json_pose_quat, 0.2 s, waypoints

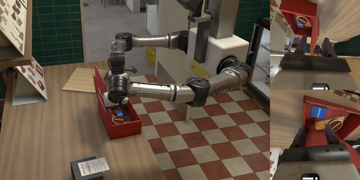R 555 -71 142, 3 12 -99, -28 95 10, 58. L 691 185 231, -6 -50 -86, 99 -12 0, 46. Base. Camera 1130 1275 1022, -38 -77 -51, -90 44 2
{"right": {"position": [0.555, -0.071, 0.142], "rotation": [0.022, -0.141, 0.988, 0.056], "gripper": 0.058}, "left": {"position": [0.691, 0.185, 0.231], "rotation": [0.174, 0.721, 0.641, -0.194], "gripper": 0.046}, "base": [0.000, 0.000, 0.000]}

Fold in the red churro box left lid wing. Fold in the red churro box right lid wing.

{"right": {"position": [0.560, -0.107, 0.172], "rotation": [0.090, -0.360, 0.921, 0.118], "gripper": 0.046}, "left": {"position": [0.691, 0.186, 0.230], "rotation": [0.172, 0.719, 0.644, -0.195]}}
